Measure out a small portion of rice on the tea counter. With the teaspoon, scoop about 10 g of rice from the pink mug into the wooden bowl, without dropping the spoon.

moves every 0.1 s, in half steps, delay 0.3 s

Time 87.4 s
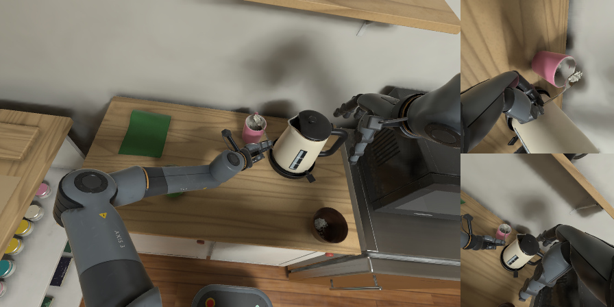C559 R574595322500600499507501600096t517487622i529606623m506607625r482607621e647585266 L551666357589494546510406467000t516461623i524448623m506449625r486457557e443611280

L491496402500514498500
L490500400500514500500
L492502398500514500500
L492502400500514500500
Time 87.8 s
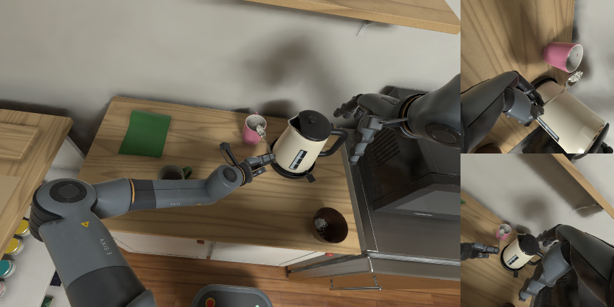C559 R574595321500600499507501600096t517487622i529606623m506607625r482607621e647585266 L550663339592493539506406467000t516461623i524448623m506449625r486457557e435610273

L499502402500516500500
L508502405500516500500
L524504414500516498500
L541504427500518498500
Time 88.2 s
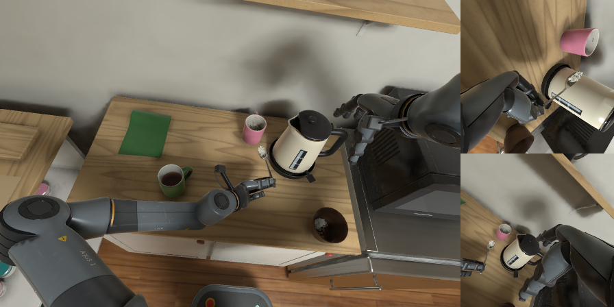C559 R573595321500600499507501600096t517487622i529606623m506607625r482607621e647585266 L549663317595493529503406466000t516461623i524448623m506449625r486457557e428609265

L554504432500520500500
L561502437500520502500
L564504440500518502500e547516550
L566504440500518500500
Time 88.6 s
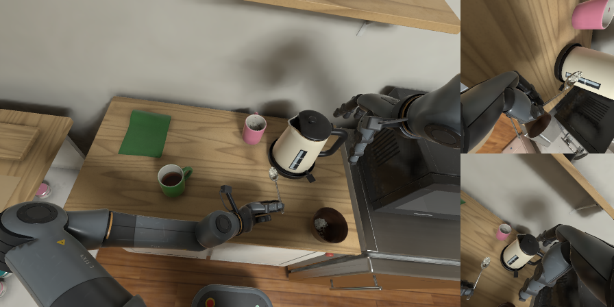C559 R573595321500600499507501600096t517487622i529606623m506607625r482607621e647585266 L557663300598492516498406466000t516461623i524448623m506449625r486457557e430611267

L565504438500520500500
L564504440500520500500
L562504443500518500500
L562502445498518502500
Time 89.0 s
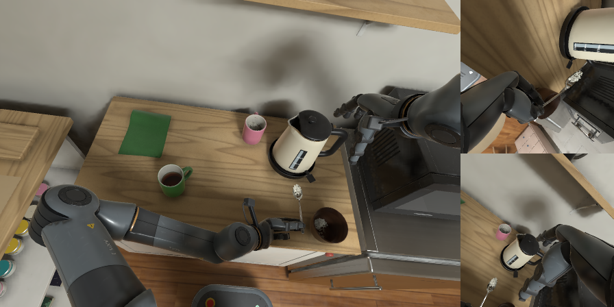C559 R574595321500600499507501600096t517487622i529606623m506607625r482607621e647585266 L569664288600492504494406467000t516461623i524448623m506449625r486457557e437614274

L557496448491516504500
L548490454480514504500
L532480467467510507500
L518470480451506512500
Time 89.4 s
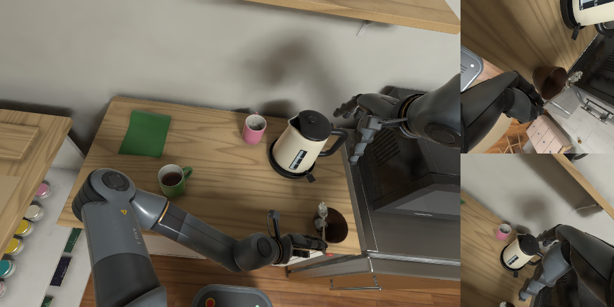C559 R574595322500600499507501600096t517487622i529606623m506607625r482607621e647585266 L584664274599493489490405471000t516461623i524448623m506449625r486457557e454615287

L509464494440502516500
L505462507434500517500
L507464517432500518500
L509470525430500518500
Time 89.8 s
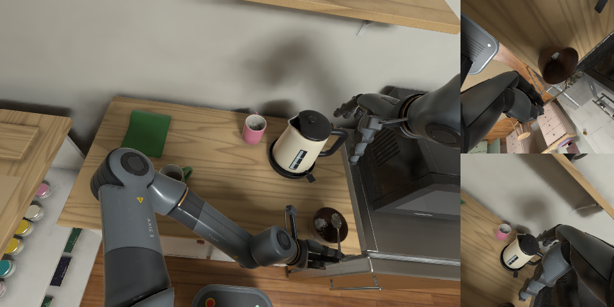C559 R574595321500600499507501600096t517487622i529606623m506607625r482607621e647585266 L589659269599495486495400500000t516461623i524448623m506449625r486457557e460606291

L510476531430500516500
L510482539432500516500e569438499
L509486545434502517500
L512486549434502517500
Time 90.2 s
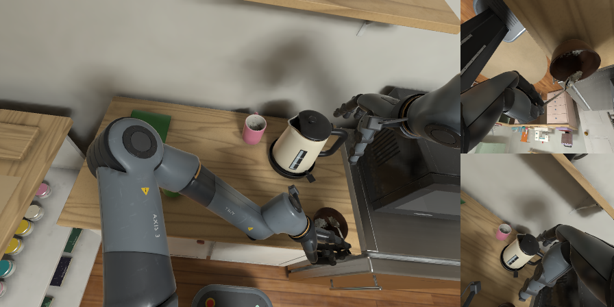C559 R574595321500600499507501600096t517487622i529606623m506607625r482607621e647585266 L591651275599502487509418556000t516461623i524448623m506449625r486457557e470579291

L514490548436502515500
L513492546440500514500
L510496539449500512500t505472486e552542514
L508498529463500509500
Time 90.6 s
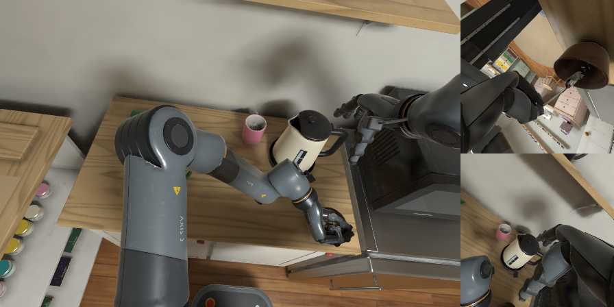C559 R574595321500600499507501600096t517487622i529606623m506607625r482607621e647585266 L593648286598507484518458589000t516461623i524448623m506449625r486457557e484575292

L504492509484500503500
L498480490505500497500
L488464472529498492500
L480452461545496489500e457444478
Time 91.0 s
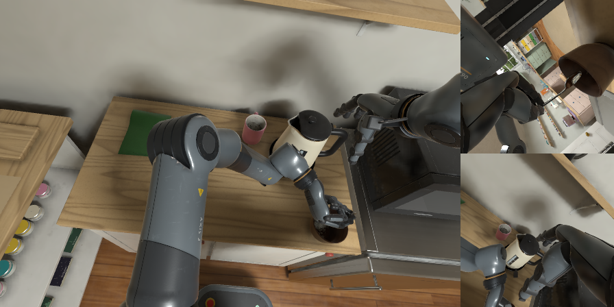C559 R574595322500600499507501600096t517487622i529606623m506607625r482607621e647585266 L595647293598510481520485597000t517461623i524448623m506449625r486457557e490579293

L467452468547494489500e447444472
L453462487539492492500
L436478517527488495500
L425492541518484496500
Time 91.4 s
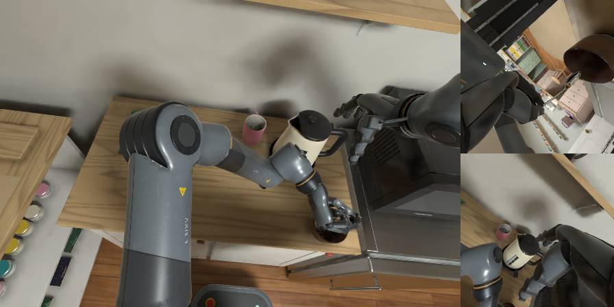C559 R574595321500600499507501600096t517487622i529606623m506607625r482607621e647585266 L591637287599507486516458589000t517461623i524448623m506449625r486457557e479567288

L417500555510482500500e431514481
L414500560506482501500e425532484
L412502560506480501500e425544482
L414502560506480501500e435540478
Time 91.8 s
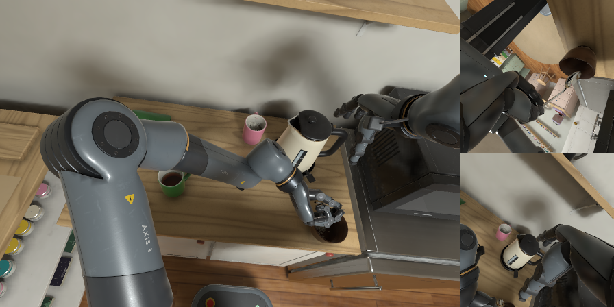C559 R574595321500600499507501600096t517487622i529606623m506607625r482607621e647585266 L577634294600506497506444583000t517461623i524448623m506449625r486457557e466563282

L414504562506480501500e447538478
L417502563506482501500e458536482
L423502564504482499500e471530489
L432502567504480499500
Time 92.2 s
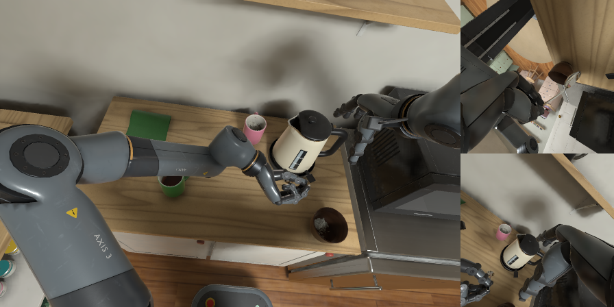C559 R573595321500600499507501600096t517487622i529606623m506607625r482607621e647585266 L558634309599506513493440580000t517461623i524448623m506449625r486457557e447570275

L455502572504480499500
L479504580502480500500
L503504585500480500500
L518504590498480500500e554514559
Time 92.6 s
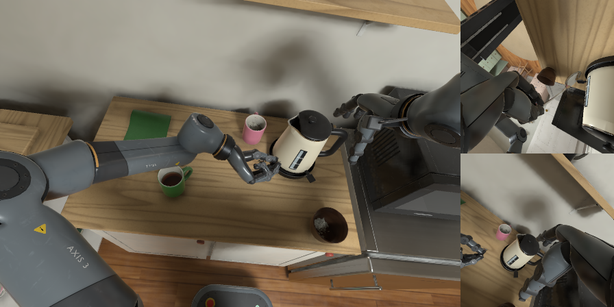C559 R573595321500600499507501600096t517487622i529606623m506607625r482607621e647585266 L541634327596505529480437575000t517461623i524448623m506449625r486457557e436575268

L525504593498480500500e563516563
L527504593500480500500e565524562
L525504585500480498500e564528557
L523504575498482498500
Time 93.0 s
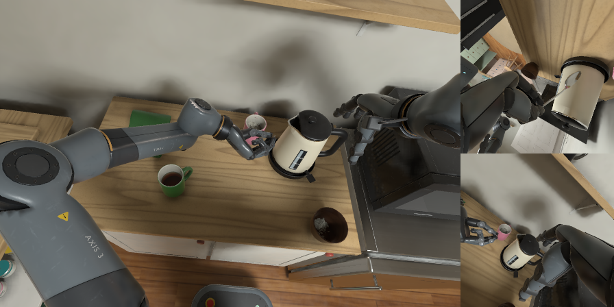C559 R573595321500600499507501600096t517487622i529606623m506607625r482607621e647585266 L543635345591505540471438573000t517461623i524448623m506449625r486457557e441577274

L518504558498486500500
L514502538500490500500
L507500517
hold
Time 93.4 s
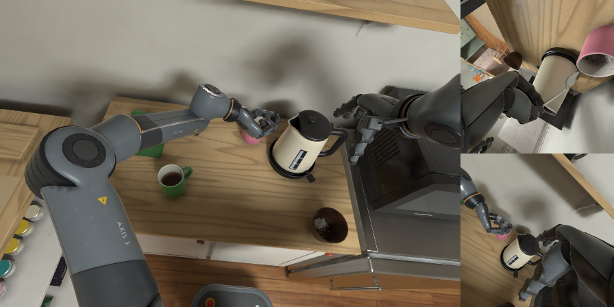C559 R574595321500600499507501600096t517487622i529606623m506607625r482607621e647585266 L548636364585505552462440570000t517461623i524448623m506449625r486457557e451580283

L499500494500498500500
hold
hold
hold
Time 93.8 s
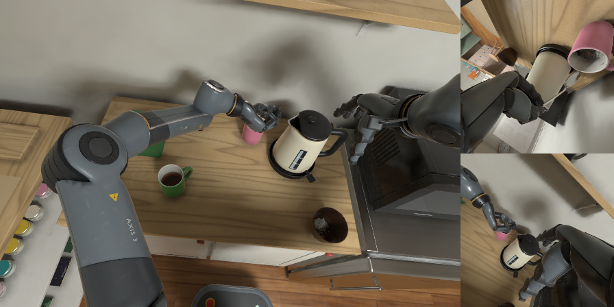C559 R573595321500600499507501600096t517487622i529606623m506607625r482607621e647585266 L549636369584505555459440568000t517461623i524448623m506449625r486457557e455582285

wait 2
L499510496500498500500
L500522498500496500500
L498534500498494498500
L498542500498494498500
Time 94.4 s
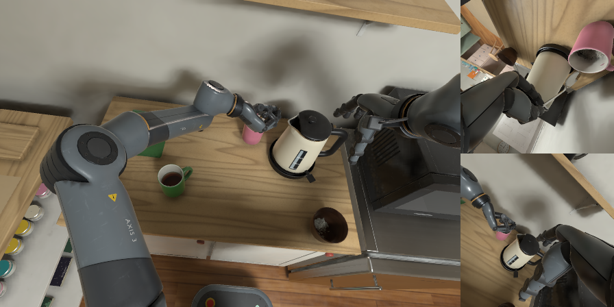C559 R574595321500600499507501600096t517487622i529606623m506607625r482607621e647585266 L549637369583505555459440568000t517461623i524448623m506449625r486457557e454582285

L498552500498492498500
L498552500498490498500
L500548500498492498500t504472487e526536519
L500544500500492498500
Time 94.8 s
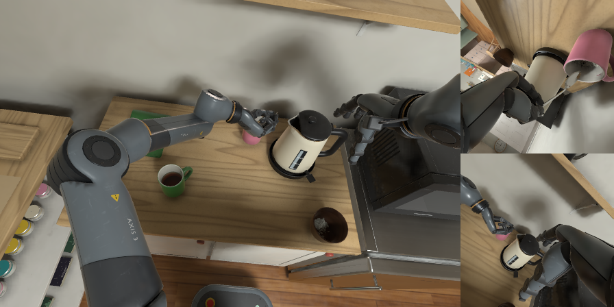C559 R574595321500600499507501600096t517487622i529606623m506607625r482607621e647585266 L549646370581505559455441567000t517461623i524448623m506449625r486457557e454588286

L500538500502492500500
L500532498502494502500
L502526498505494505500
L501524496507494507500
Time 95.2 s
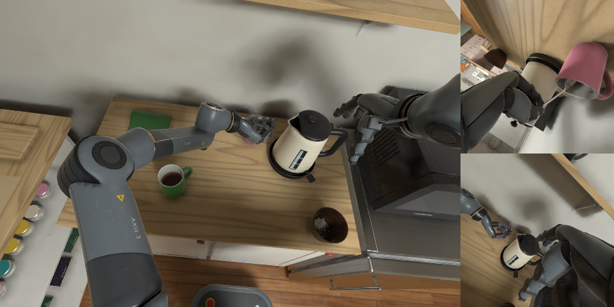C559 R574595321500600499507501600096t517487622i529606623m506607625r482607621e647585266 L548655371577505564450442565000t517461623i524448623m506449625r486457557e454594287

L503520495512496508500
L501518494516496511500
L501514494522498516500
L500510492524500518500
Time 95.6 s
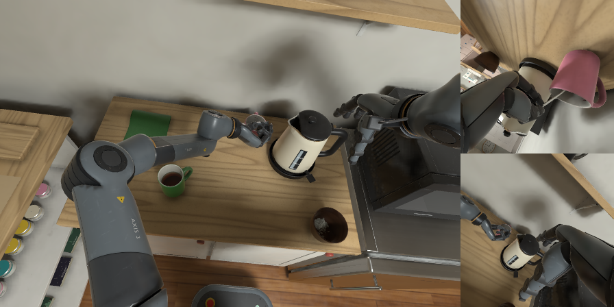C559 R574595321500600499507501600096t517487622i529606623m506607625r482607621e647585266 L549660371574504567451436559000t517461623i524449623m506449625r486457557e454597287

L502506487526504517500
L503504483528508519500
L504504481529508521500
L504506479531508520500
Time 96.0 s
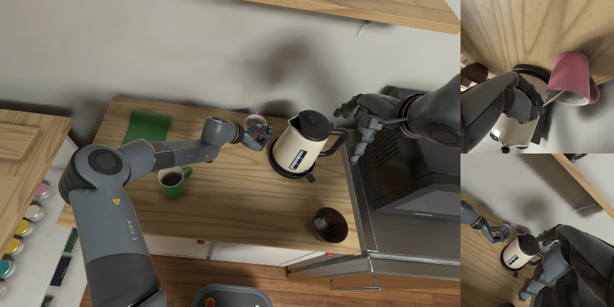C559 R574595321500600499507501600096t517487622i529606623m506607625r482607621e647585266 L549662371574502567458423548000t517461623i524448623m506449625r486457557e452598287

L504508477533510520500
L504510477533510520500
L502512481533510520500
L503514483534508518500
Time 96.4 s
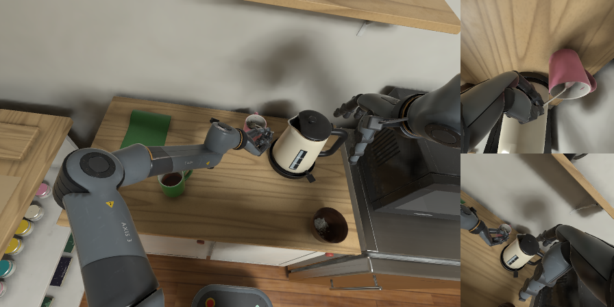C559 R574595321500600499507501600096t517487622i529606623m506607625r482607621e647585266 L550663366579498561476407528000t517461623i524448623m506449625r486457557e449600285

L499516484534508518500
L497516486534508518500
L496514489534506518500
L498514490534506516500
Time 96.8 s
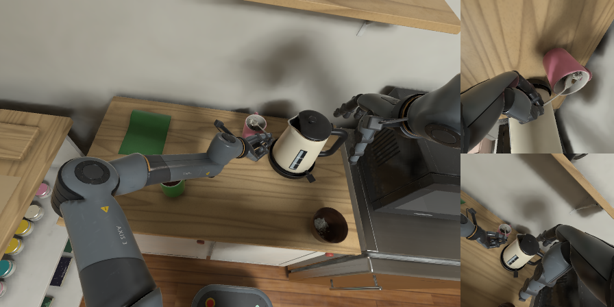C559 R574595321500600499507501600096t517487622i529606623m506607625r482607621e647585266 L551665363584495555491400504000t517461623i524448623m506449625r486457557e446606283

L498510492531504514500
L498510492529504513500
L501506494522502510500
L499506496516500507500
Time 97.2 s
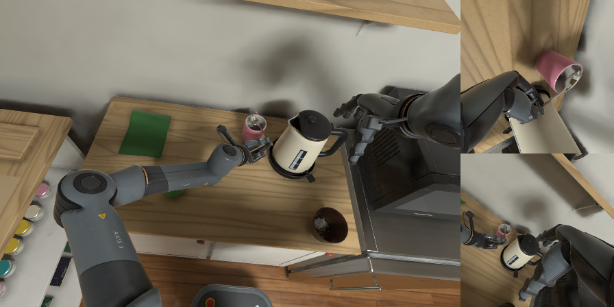C559 R573595321500600499507501600096t517487622i529606623m506607625r482607621e647585266 L550668362587492549503402479000t517461623i524448623m506449625r486457557e444614280

L499502496
hold
hold
hold
